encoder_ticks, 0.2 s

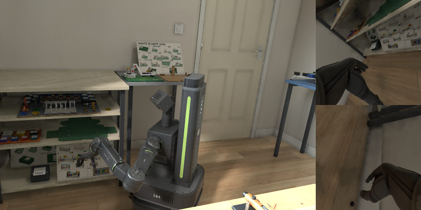R joints -8 20 49 85 28 -43 -64, 340 -665 84, 0 -64 -77, 100 -1 1, 13, tips 13 21 105, 13 57 106, 5 37 62, -8 33 55, -18 32 50. L joints -61 74 81 131 80 -76 26, 379 401 396, 0 0 -100, -100 0 0, 81, tips 13 10 103, 18 -89 104, 3 -90 105, -11 -90 102, -24 -88 86. Torso joints 46. Base. Camera -455 1526 1205, 34 -90 -29, -93 -37 6
1961,2281,2607,3018,2362,1555,1317,13,13,21,105,13,57,106,5,37,62,-8,33,55,-18,32,50,1351,2895,2967,3538,2962,1187,2349,81,13,10,103,18,-89,104,3,-90,105,-11,-90,102,-24,-88,86,46,0,0,2048

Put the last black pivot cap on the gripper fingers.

1960,2281,2608,3019,2362,1555,1317,13,13,21,105,13,57,106,5,37,62,-8,33,54,-18,32,50,1351,2894,2967,3538,2963,1188,2348,81,13,10,103,18,-89,104,3,-90,105,-11,-90,102,-24,-88,86,46,9,-16,2053
